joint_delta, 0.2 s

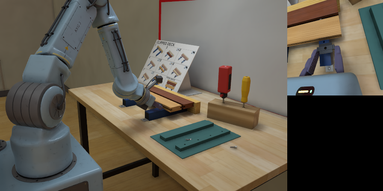R joints -41 42 -24 136 25 -51 -148, 544 130 65, 80 0 -60, 0 -100 0, 43. Torso joints 517. Base. Camera -52 -665 431, 52 80 -31, 84 -55 0

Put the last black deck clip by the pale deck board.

R484508498492519507498491 B500500500
